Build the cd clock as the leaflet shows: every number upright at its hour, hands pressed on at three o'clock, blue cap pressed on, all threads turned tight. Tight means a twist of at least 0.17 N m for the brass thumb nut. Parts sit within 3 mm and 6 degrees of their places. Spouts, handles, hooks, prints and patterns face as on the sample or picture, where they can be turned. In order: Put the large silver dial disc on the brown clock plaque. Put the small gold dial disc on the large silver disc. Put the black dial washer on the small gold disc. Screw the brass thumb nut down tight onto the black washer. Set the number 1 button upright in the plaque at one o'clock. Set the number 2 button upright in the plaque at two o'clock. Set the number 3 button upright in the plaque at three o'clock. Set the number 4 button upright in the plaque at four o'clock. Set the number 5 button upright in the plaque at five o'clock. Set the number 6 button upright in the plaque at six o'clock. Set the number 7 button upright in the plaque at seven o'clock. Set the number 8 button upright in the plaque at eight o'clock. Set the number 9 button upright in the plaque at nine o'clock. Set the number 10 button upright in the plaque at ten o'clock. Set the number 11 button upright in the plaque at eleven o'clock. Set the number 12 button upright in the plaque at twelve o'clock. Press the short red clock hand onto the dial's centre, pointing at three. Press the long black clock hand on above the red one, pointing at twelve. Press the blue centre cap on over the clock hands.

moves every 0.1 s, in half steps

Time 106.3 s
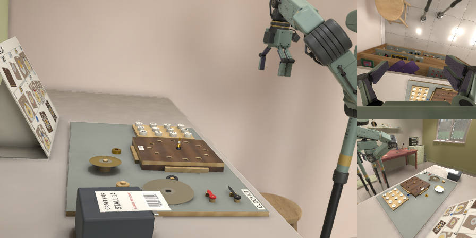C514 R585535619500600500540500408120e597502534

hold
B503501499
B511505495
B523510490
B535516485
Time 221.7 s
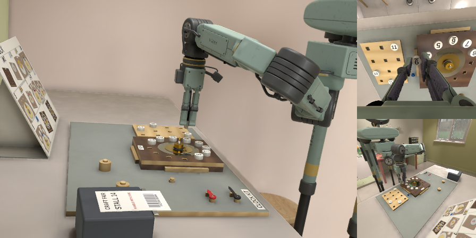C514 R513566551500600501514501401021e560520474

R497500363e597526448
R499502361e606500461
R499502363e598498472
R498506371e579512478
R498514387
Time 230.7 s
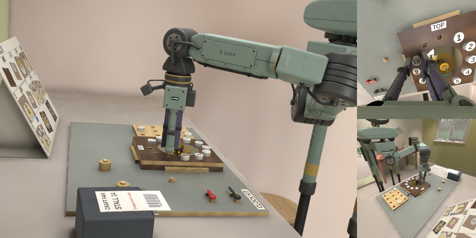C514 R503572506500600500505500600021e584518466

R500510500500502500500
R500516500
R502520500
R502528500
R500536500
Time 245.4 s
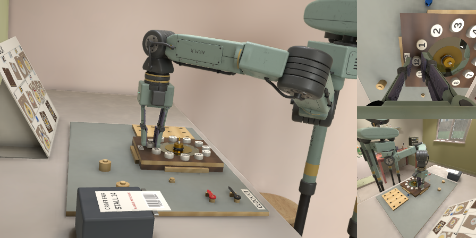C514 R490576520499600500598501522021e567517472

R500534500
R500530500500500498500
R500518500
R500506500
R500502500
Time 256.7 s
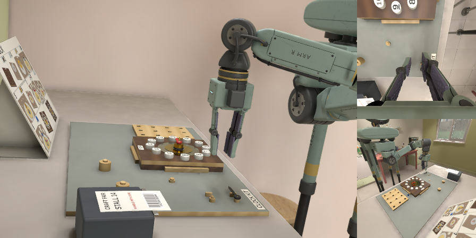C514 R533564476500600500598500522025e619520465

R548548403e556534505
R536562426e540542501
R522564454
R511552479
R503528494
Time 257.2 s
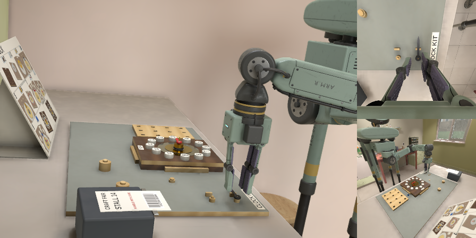C514 R540578462500600501598500521025e629530465

hold
R498500500
hold
R500502502
R504508502
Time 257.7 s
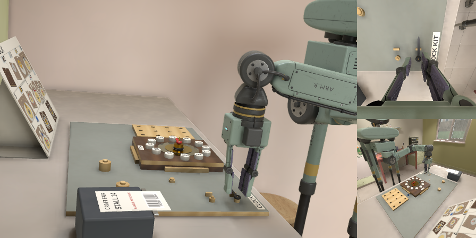C514 R539578462500600500598500522025e629530465

R508514501
R506516501
R502516500
hold
R500504500
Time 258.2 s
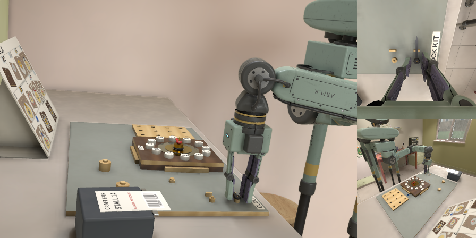C514 R540582463500600500598500522025e630532465

hold
R500500500500500500475
hold
hold
hold
hold
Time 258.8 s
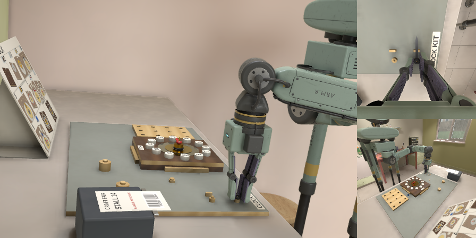C514 R540582463500600500598500522014e630532465

hold
hold
hold
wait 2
R500488500
R500474502500496500500
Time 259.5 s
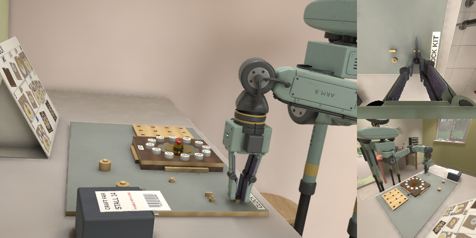C514 R540581463500600500598500522013e630532465

R495454509500482500500
R489442521500464500500
R474436549500448500500
R458442581500436500500
R447458604500432498500
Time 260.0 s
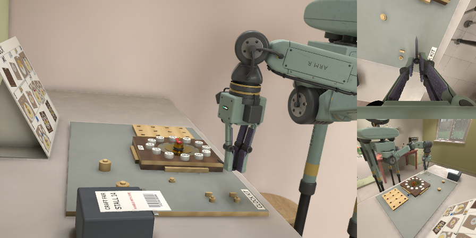C514 R536567472500600499585500553013e625520466

R441472614502430500500
R439488615502430500500e419464500
R439496617502430500500e408490492
R439500619502430500500e394506491
R439500617502428502500e389506498
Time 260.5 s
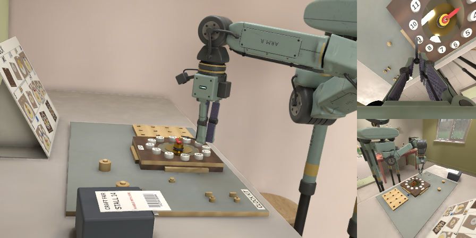C514 R520563502501600500538500592013e602512466

R444504608500430502500e394502507
R450508594500432500500e404502512
R461518572502438500500e420518508
R474524545502450500500e447524501
R490518519502472502500
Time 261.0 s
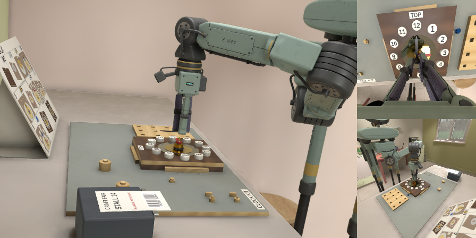C514 R509566523501600500485500599013e580514468

R497508508500488502500
hold
hold
R500504498500502500500
R500508498
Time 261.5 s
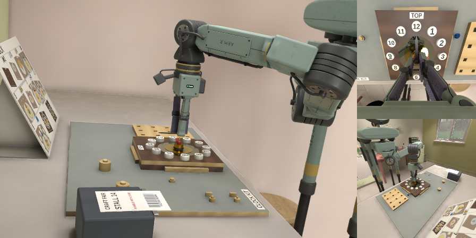C514 R509567524500600500480500598013e579515468

R500514500500502500500
R500518500
R500516500
R500512500
R500508500
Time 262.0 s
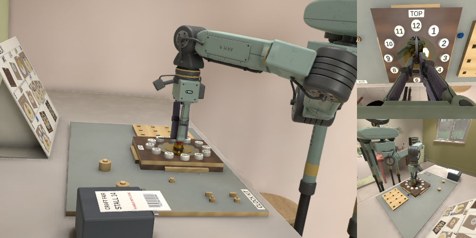C514 R509571524500600500481500598013e579516468

R500508500
hold
R500506500
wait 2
R500514500
R500522500
R500528500
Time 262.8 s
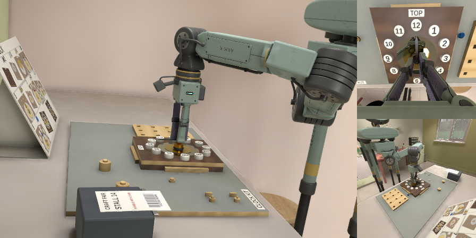C514 R509572524499600500481500598013e579516467

R500532500
hold
R500530500
R498518500
R500504500
R500502500
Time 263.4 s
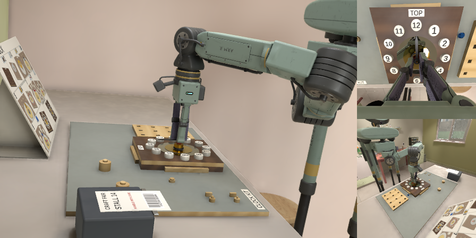C514 R509572524499600500481500598013e579516467

hold
hold
R500500500
R500498500
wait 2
R500498500500500500510
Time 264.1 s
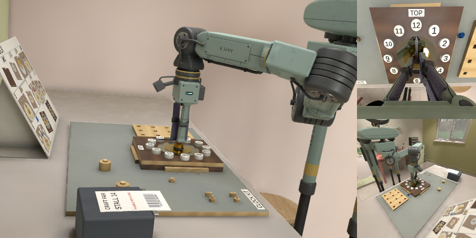C514 R509572524500600500481500598013e579516467

R500498500500500498509
hold
R500500500500500500500
hold
hold
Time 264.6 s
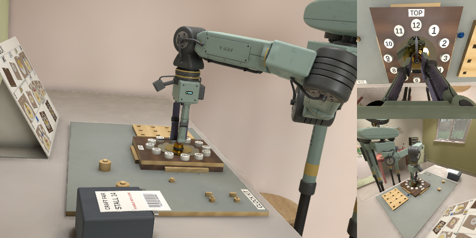C514 R509571524500600500481500598022e579516468

R500484500
R498470504500496500500
R486464516500474500500e482478514
R473470537500448500500e456490517
R456480559500422500500e430490529
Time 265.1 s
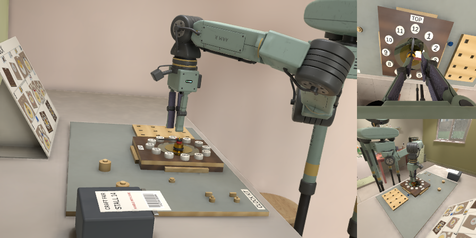C514 R505564529500600500458500591022e575513470

R446494574500406500500e413496537
R439506585500396500500e400508544
R439516585500396500500e407504549
R449532572500394500500e420518542
R463544552500398500500e446518529
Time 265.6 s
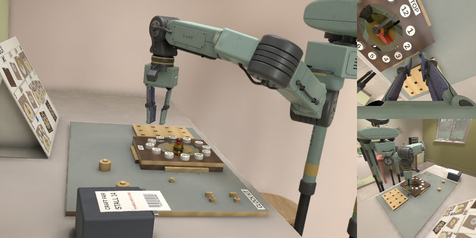C514 R491569548501600499403501522022e553514481

R478546528502410502500e474510515
R491540511500428502500
R498524504500456502500
hold
hold
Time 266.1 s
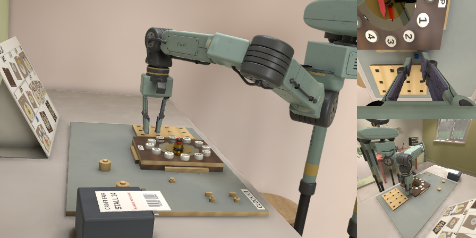C514 R489575551500600500402500480022e549515484

hold
hold
R500508500
R500518500
R500526500
R500528500
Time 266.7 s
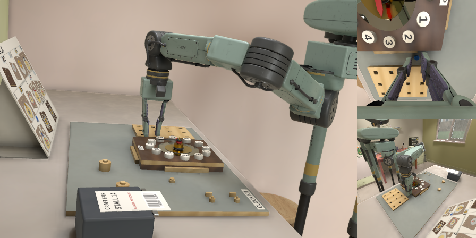C514 R489578551500600500402500480022e549516483

R500528498
R500524500
R500514500
hold
hold
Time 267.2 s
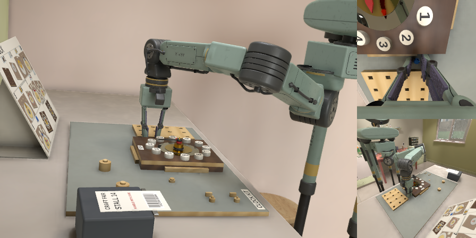C514 R489583551500600500402500480022e548518483

R502500500500500500478
hold
R500500500
hold
hold
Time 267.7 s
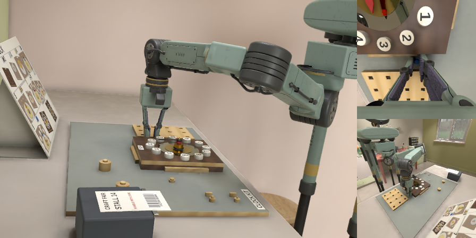C514 R489583551500600500402500480013e548518483

hold
hold
hold
R500486500
R500470500
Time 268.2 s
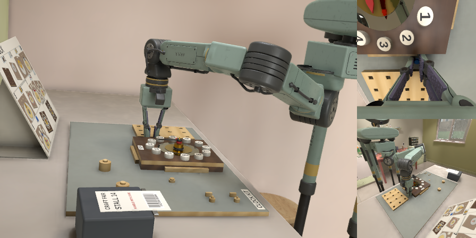C514 R489582551500600500402500480012e548517483

R500456500
R502450496
R512440483500506500500
R525436465500512498500
R546448435500518498500e564498458
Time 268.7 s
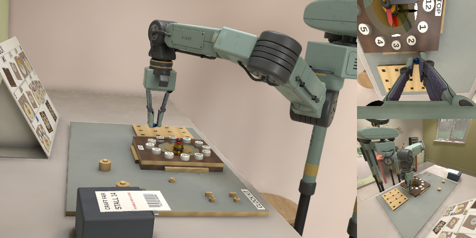C514 R492568548500600500401500484012e554511482

R563472413500520500500
R570490406500522500500
R565500413500522498500
R549510434500520498500
R532518456500516498500
